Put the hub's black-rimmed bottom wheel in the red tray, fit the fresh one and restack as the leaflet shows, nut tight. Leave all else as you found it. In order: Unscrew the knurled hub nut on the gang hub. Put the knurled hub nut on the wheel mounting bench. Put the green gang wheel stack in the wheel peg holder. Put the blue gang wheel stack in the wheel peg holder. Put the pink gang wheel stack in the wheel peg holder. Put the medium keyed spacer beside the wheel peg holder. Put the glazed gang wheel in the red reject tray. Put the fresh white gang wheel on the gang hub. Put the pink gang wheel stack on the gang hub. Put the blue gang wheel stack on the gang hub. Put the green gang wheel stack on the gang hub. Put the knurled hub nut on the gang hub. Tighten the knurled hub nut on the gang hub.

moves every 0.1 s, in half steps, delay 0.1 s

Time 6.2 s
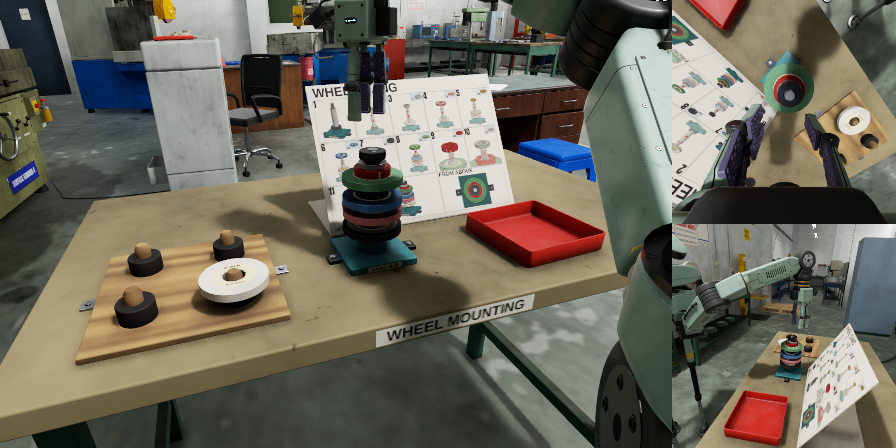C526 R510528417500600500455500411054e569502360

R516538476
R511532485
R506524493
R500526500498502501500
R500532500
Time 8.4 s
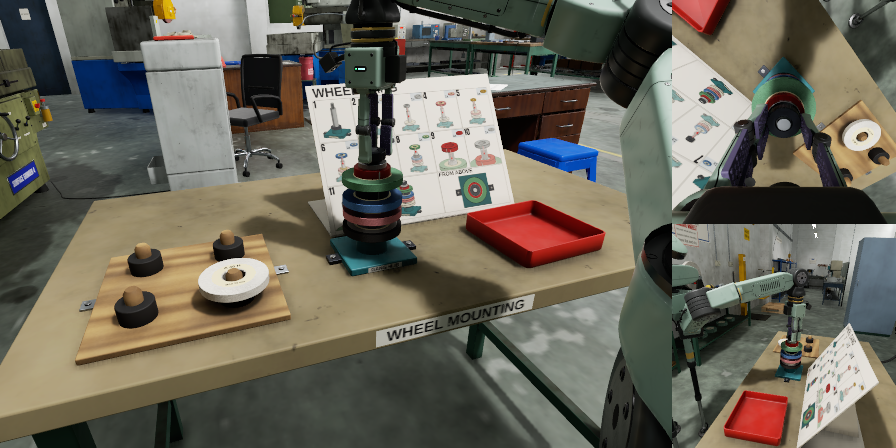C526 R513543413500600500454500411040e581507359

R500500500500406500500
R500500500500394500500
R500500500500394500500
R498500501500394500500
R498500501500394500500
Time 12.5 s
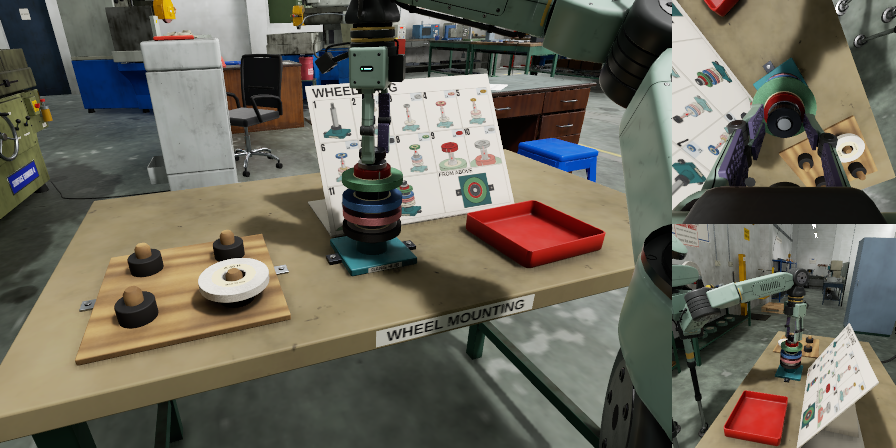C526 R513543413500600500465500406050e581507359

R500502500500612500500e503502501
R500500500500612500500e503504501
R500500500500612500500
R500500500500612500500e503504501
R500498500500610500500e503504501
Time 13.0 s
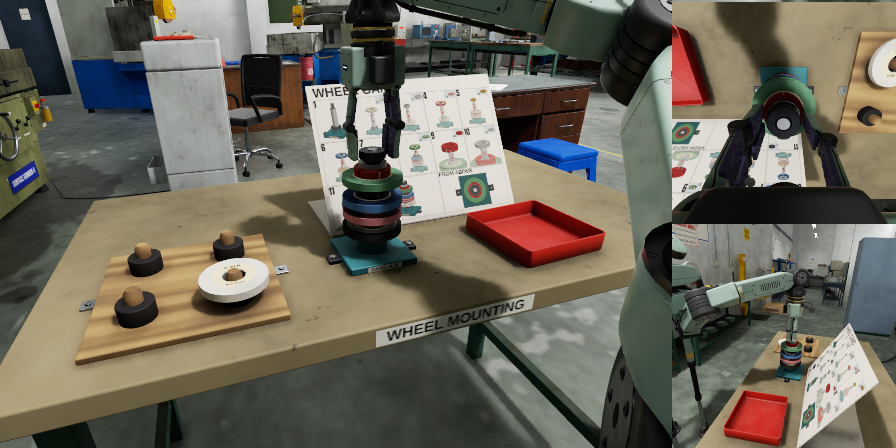C526 R513543413500600500402500479050e581506359

R500502500500610500500e502512506
R500500500500612500500
R500500500500612500500e501498497
R500498500500612500500e500498500
R500500500500612500500e502506504
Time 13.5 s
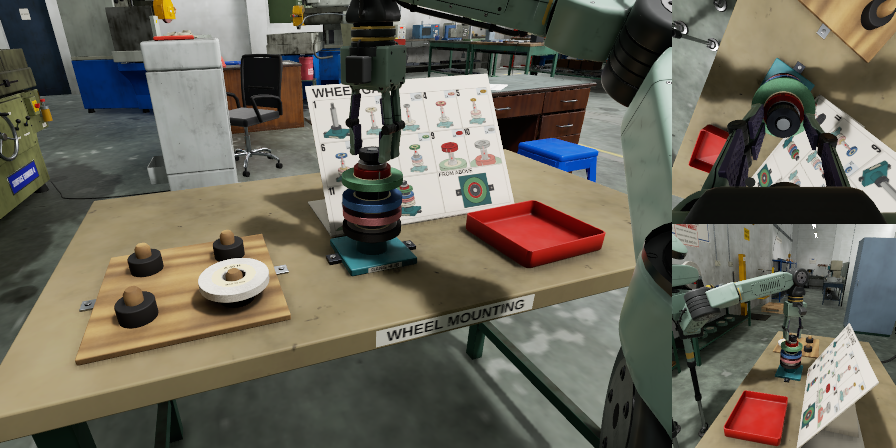C526 R513543413500600500428500570050e581507359

R500502500500612500500e501506502
R500500500500612500500
R500500500500600500500
R500498500500580500500
R500500500500552500500
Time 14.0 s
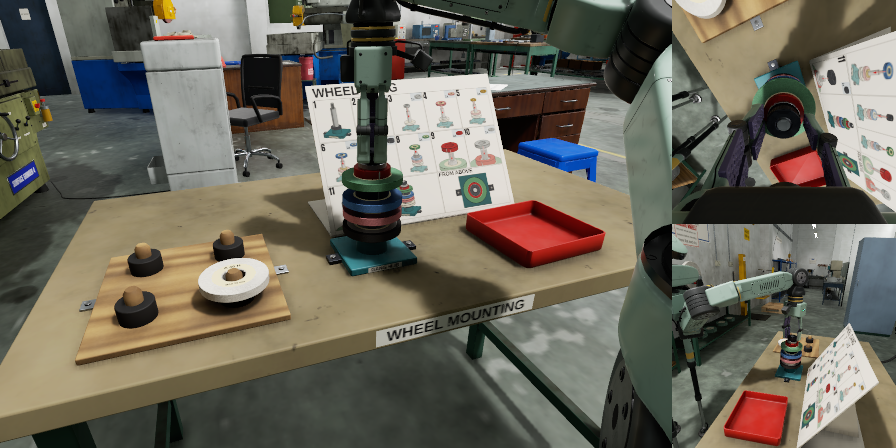C526 R513543413500600501513500599050e581506358

R500500500500524500500
hold
hold
R500500500500498500481
hold
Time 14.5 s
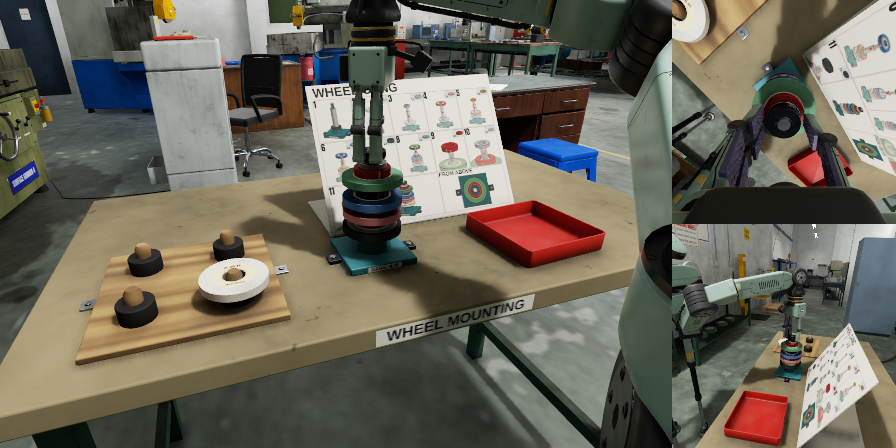C526 R513543413500600501529500596050e581504357

R500500500500500500500
hold
hold
hold
hold
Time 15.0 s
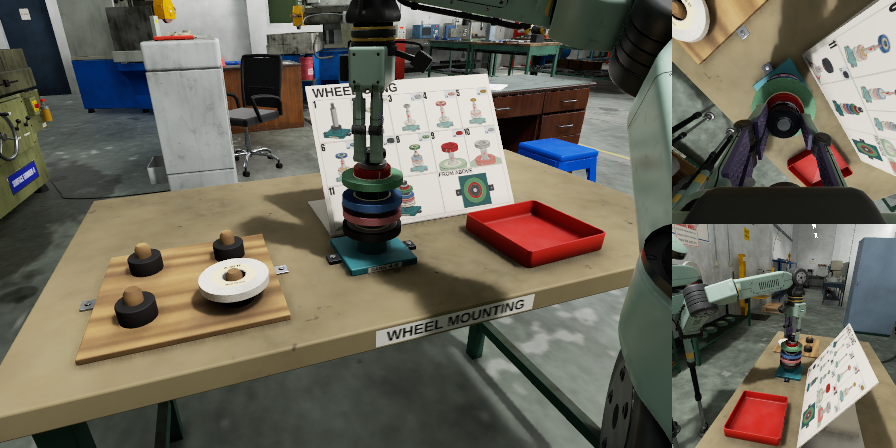C526 R513543413500600501529500596041e581504357

hold
R500500500500476500500
R500500500500434500500
R500500500500400500500
R500500500500390500500e502534521
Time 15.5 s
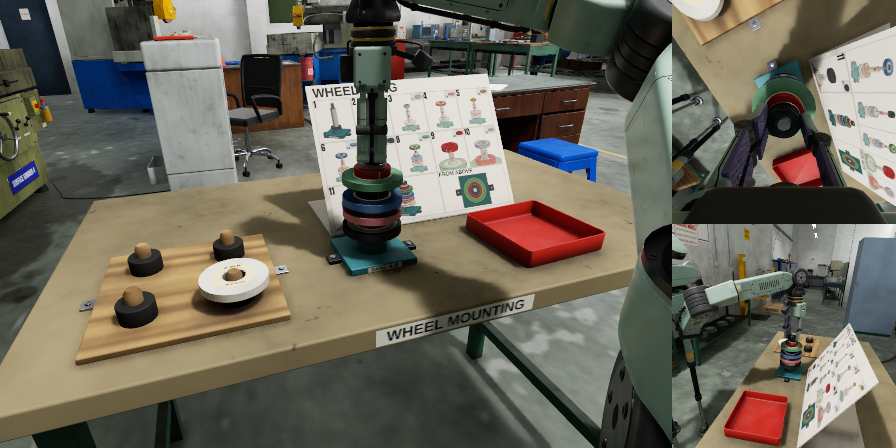C526 R513543413500600500500500600040e581505358

R500500500500388500500
R501500502500386500500
R501500502500386500500
R501500502500388500500
R499500503500388500500
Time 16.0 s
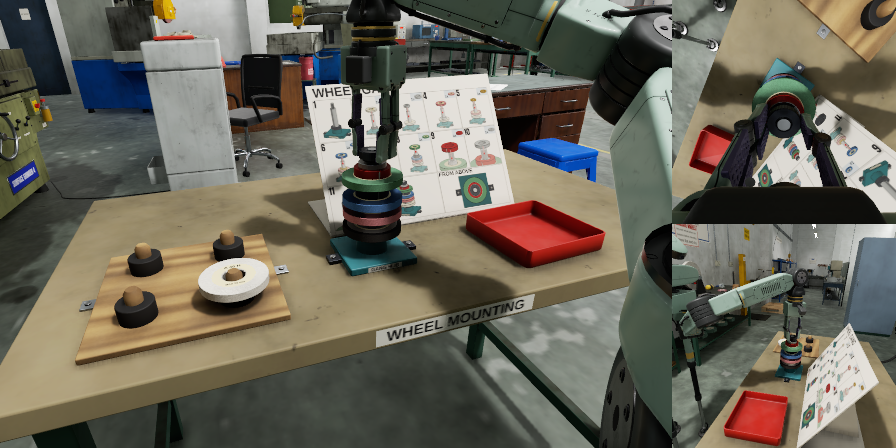C526 R513543413500600500416500554040e581513362

R499500503500388500500
R499500503500388500500
R499500503500386500500e498500501
R499500503500388500500
R499500503500388500500
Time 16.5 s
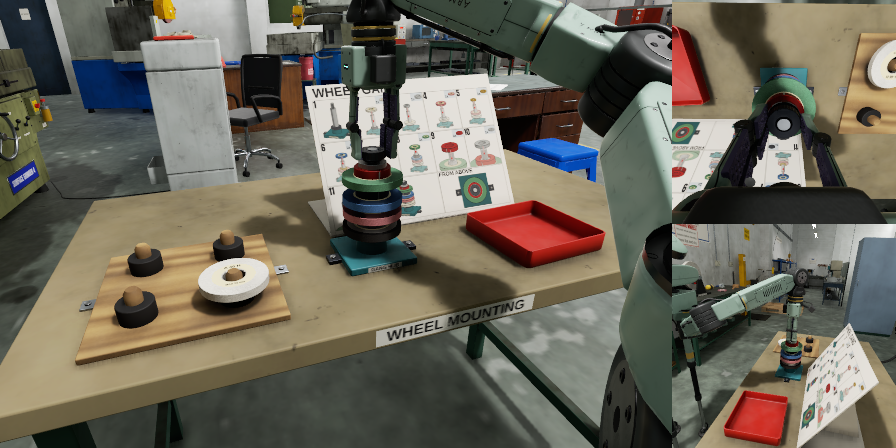C526 R513543413500600499409500459040e581517364

R499500503500388500500e499496498
R499500503501386502500
R499500503501386502500e500500500
R498500501501388502500e501494497
R498500501501388502500
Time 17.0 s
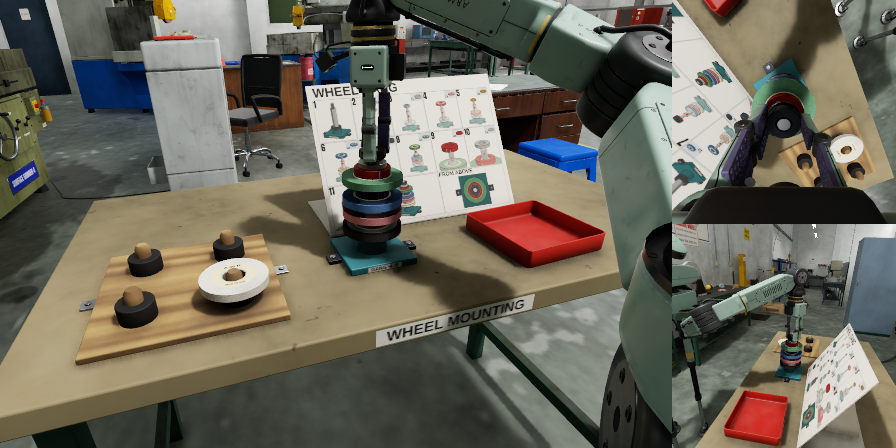C526 R513542413501600500484500401040e580517365

R498500501500386500500
R498500501500386500500e499498498
R498500501500386500500e502492495
R498500501500388500500
R498500501500388500500e502498499
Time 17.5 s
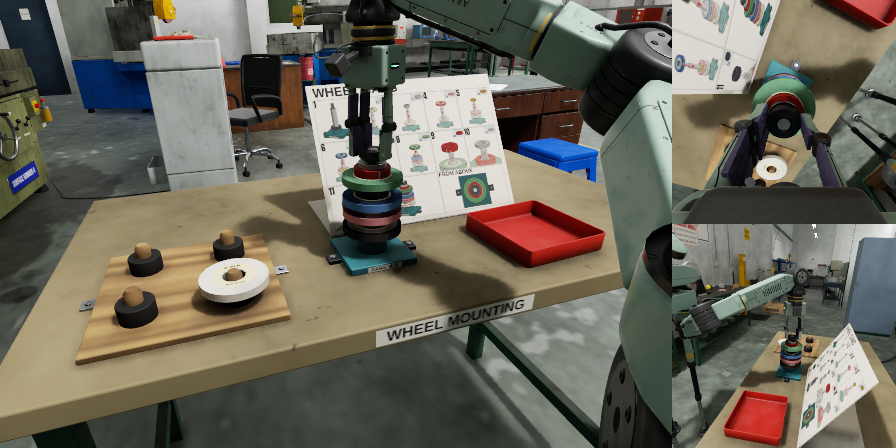C526 R513542413501600500574500433040e580516364

R498500501500386500500e501494497
R498500501500386500500
R498500501500386500500e499506503
R498500501500388500500e501496497
R498500501500398500500
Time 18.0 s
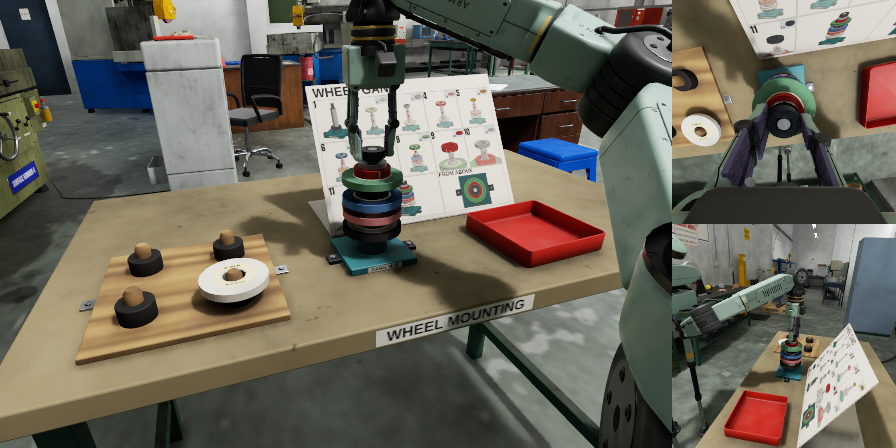C526 R513542413500600501596500527040e580517365

R500500500500422500500
R500500500500448500500
R500500500500476500500
hold
hold
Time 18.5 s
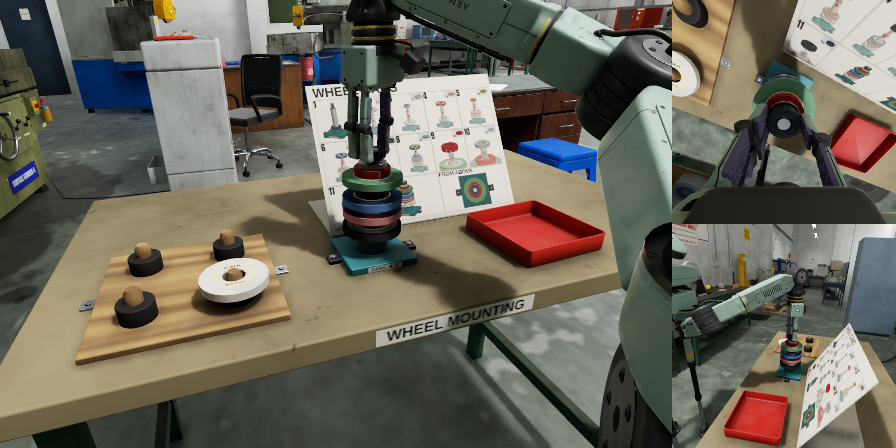C526 R513542413500600501572500570040e580518365

R500500500500500500510
hold
hold
hold
R500500500500508500500
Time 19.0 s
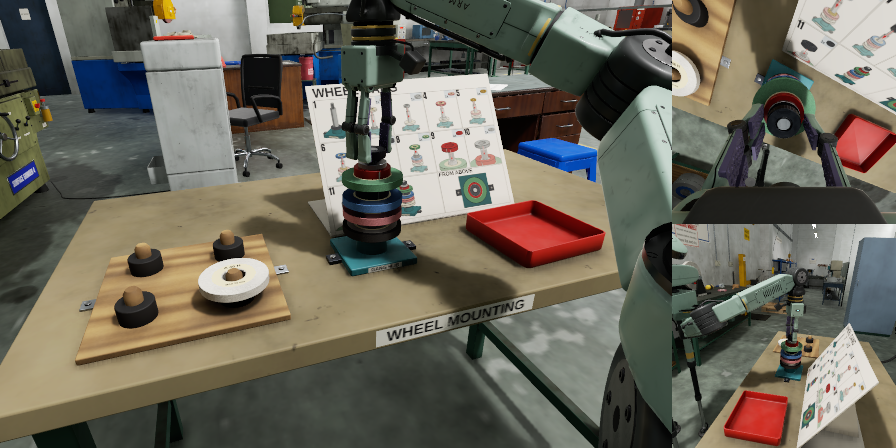C526 R513542413500600501572500570050e581518365

R500500500500544500500
R500500500500584500500
R500500500500608500500
R500500500500614500500e501472487
R500500500500612500500
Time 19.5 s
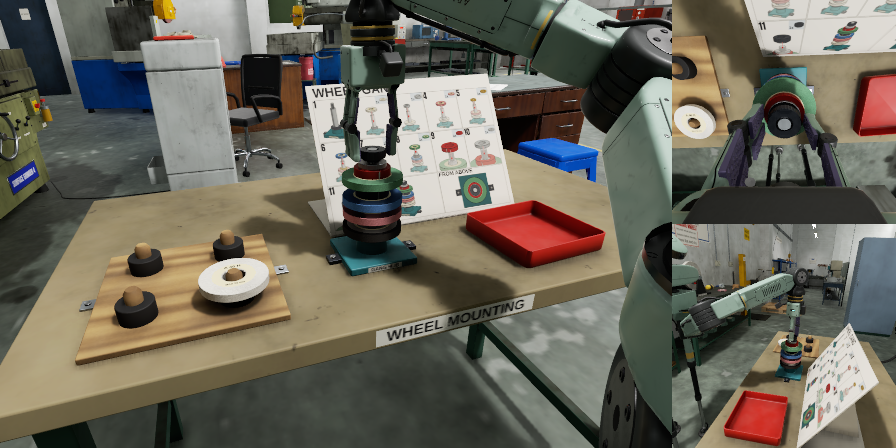C526 R513542413500600501598500518050e581515364

R500498500500614500500
R500498500501612502500
R500500500501612502500
R500500500499610503500
R500500500498612501500e498490494
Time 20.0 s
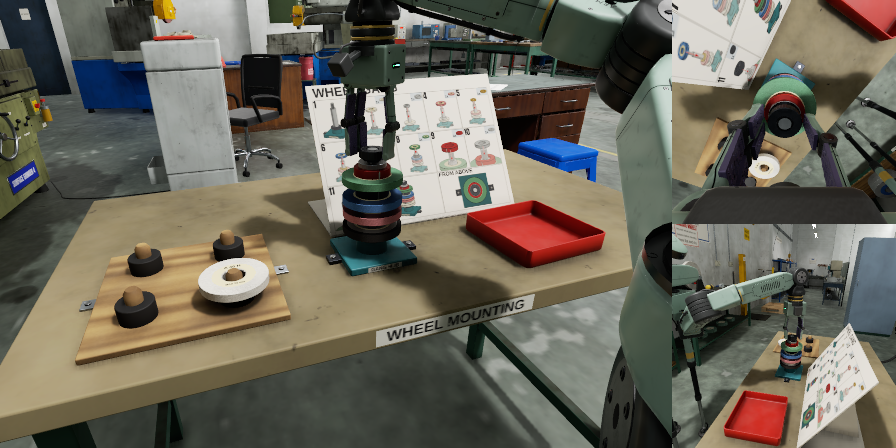C526 R513542413500600501568500427050e581509360

R500500500500612500500
R500500500500612500500e500500500
R502500499500614500500e501502502
R500500500500616500500e501502502
R500500500500612500500e501504502
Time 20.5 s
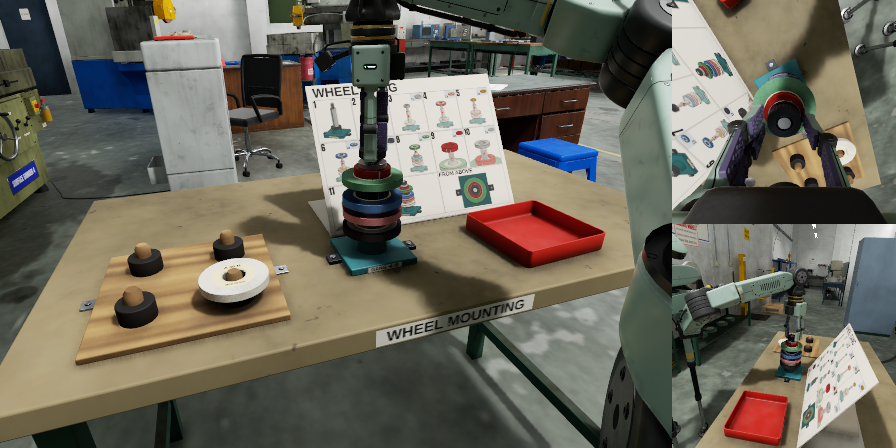C526 R513542413500600500475500403050e581507359

R500500500500612500500
R500502500500614500500e501504502
R500500500500612500500
R500500500500612500500e501504502
R500498500500612500500e501504502
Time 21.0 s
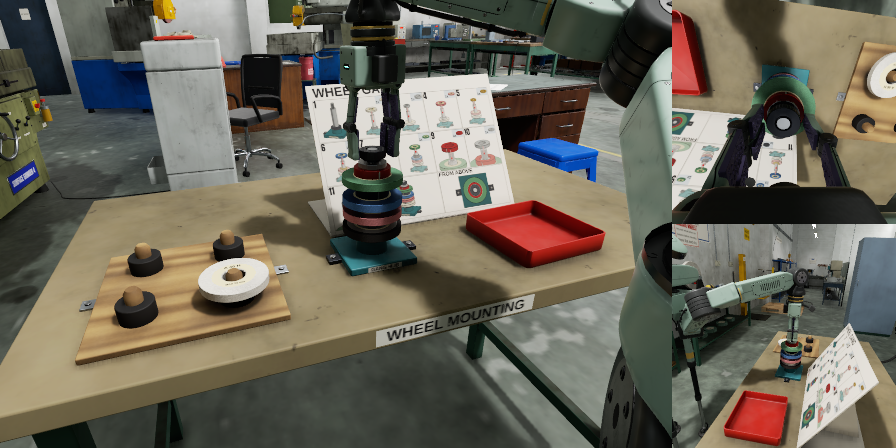C526 R513542413500600500405500468050e581507359

R500500500500614500500e500502500
R500500500500612500500e499502503
R500500500500612500500
R500500500500612500500e501502502
R500500500500614500500
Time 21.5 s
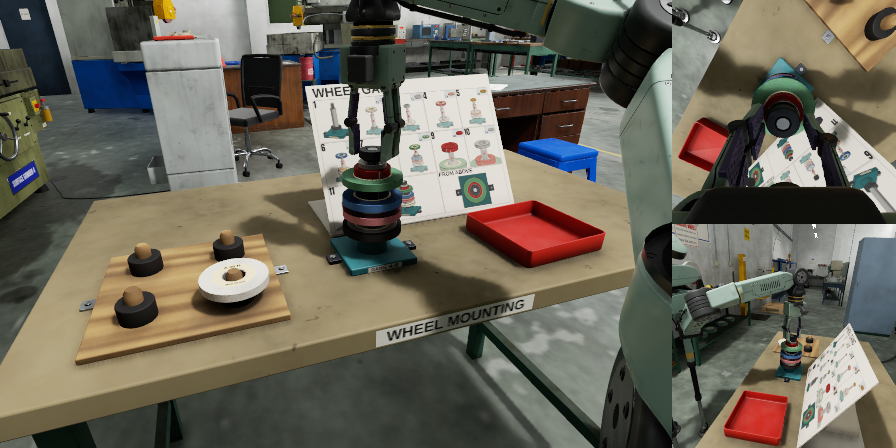C526 R513542413500600500422500562050e581507359

R500500500500612500500e501504502
R500500500500612500500e501504502
R500500500500610500500
R500500500500588500500
R500498500500566500500
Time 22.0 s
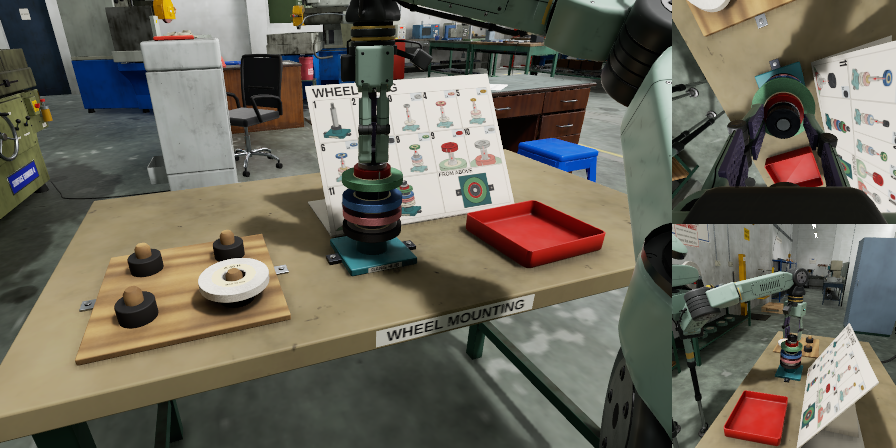C526 R513542413500600500508500600050e581507359

R500500500500538500500
hold
hold
R500500500500500500481
hold
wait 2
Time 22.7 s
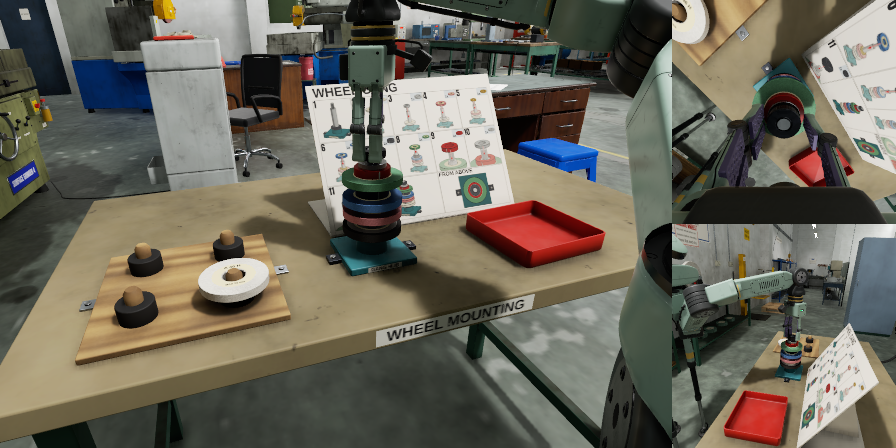C526 R513542413500600500531500595050e581504357

hold
hold
hold
hold
hold
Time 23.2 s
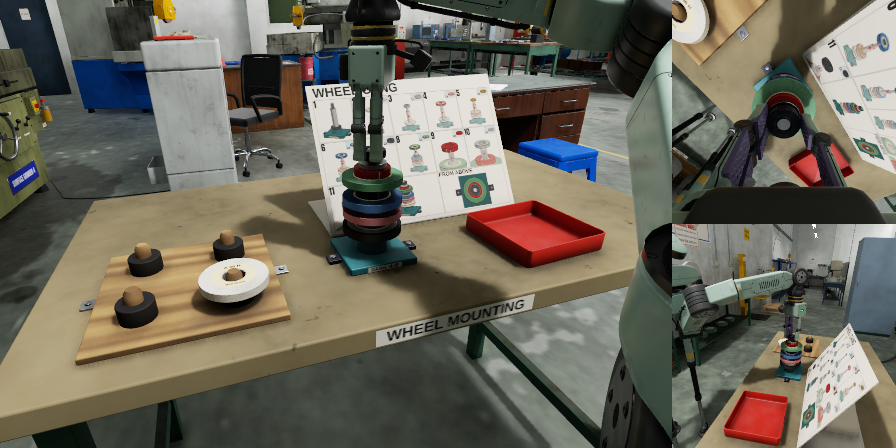C526 R513542413500600500531500595041e581504357

hold
R500500500500492500500
R500500500500454500500
R500500500500414500500
R500500500500392500500
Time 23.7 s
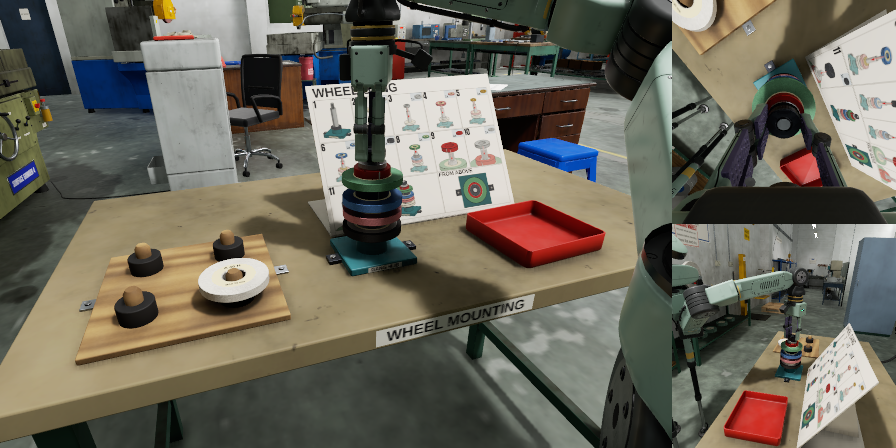C526 R513542413500600500511500599040e581505358

R500500500500386500500
R501500502500388500500
R501500502500386500500e499532518
R501500502500388500500
R501500502500388500500
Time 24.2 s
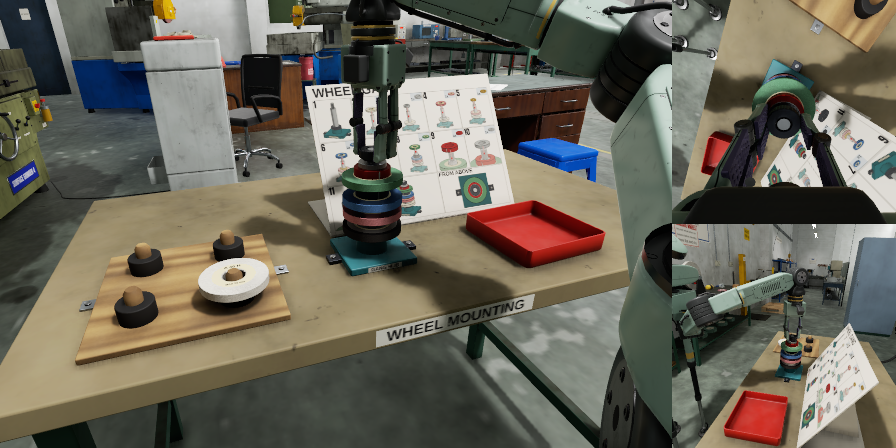C526 R513542413500600500423500564040e581512362

R499500503500386500500
R499500503500386500500
R499500503500386500500e498502501
R499500503500388500500
R499500503500390500500
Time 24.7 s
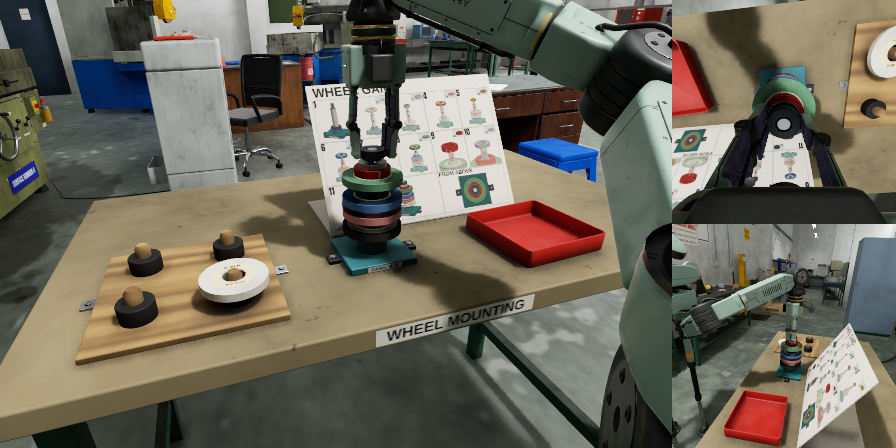C526 R513542413500600500405500470040e580516364

R499500503500386500500e500500500
R499500503501388502500e502490495
R499500503501386502500
R499500503501388502500e500500500
R498500501501386502500e500496500
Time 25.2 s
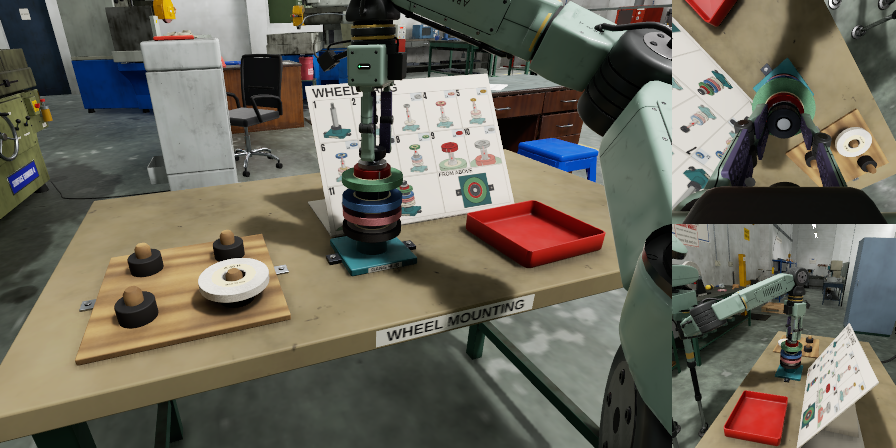C526 R513542413501600500473500404040e580516364

R498500501500386500500
R498500501500388500500e498498501
R498500501500388500500e501494497
R498500501500388500500
R498500501500388500500e498510505
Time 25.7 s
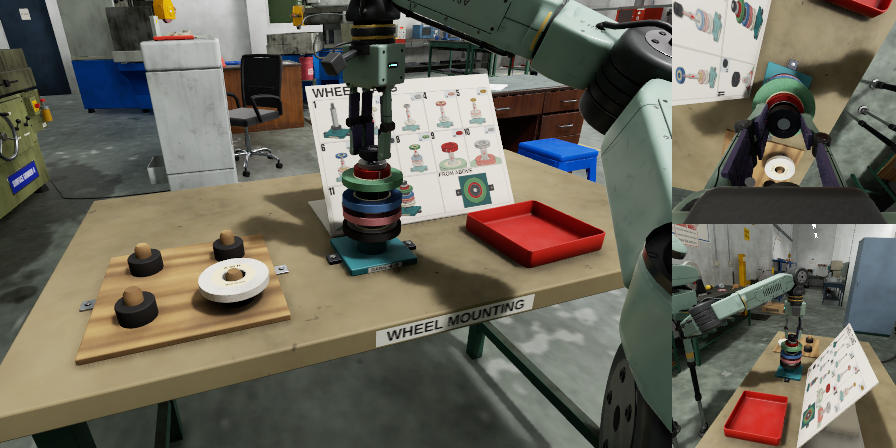C526 R513542413501600500567500426040e580516364

R498500501498388501500e499496498
R498500501500388500500
R498500501500386500500e498500501
R498500501500386500500e501496497
R498500501500390500500
